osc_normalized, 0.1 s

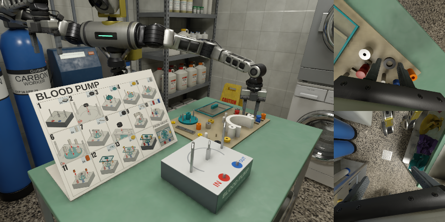R 295 -172 314, 0 0 -100, 0 100 0, 110. L 5 699 26, 0 0 -100, 0 100 0, 42. Base. Camera 1026 580 440, -88 -26 -40, -29 96 1

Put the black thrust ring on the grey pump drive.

[0.000, 0.000, 0.000, 0.000, 0.000, 0.000, -1.00, 0.001, 0.000, -0.008, 0.000, 0.000, 0.000, 0.24, 0.000, 0.000, 0.000]
